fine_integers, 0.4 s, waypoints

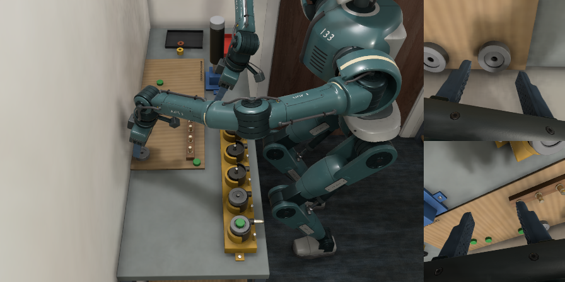R 406 21 132, 33 -8 -94, 24 97 0, 58. L 653 183 62, 23 -7 -97, 25 97 -1, 62. Base. Camera 455 1027 1049, -1 -66 -75, -100 2 0
40611,2113,13205,3390,27818,-552,5820,65349,18258,6243,3723,28817,-527,6176,0,0,0

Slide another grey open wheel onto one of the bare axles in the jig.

40603,2141,13201,3475,27736,-717,5820,65829,18002,6100,3709,28769,-518,6176,-3,0,0
